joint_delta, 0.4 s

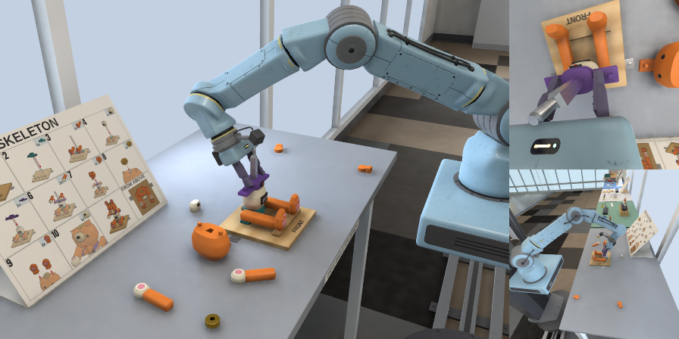R joints -35 60 -18 66 -6 106 -21, 545 289 112, -53 0 -85, 0 100 0, 48. Torso joints 546. Camera 103 1110 599, 41 -80 -44, -89 -46 0

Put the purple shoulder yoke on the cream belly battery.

R499500500501500499501515
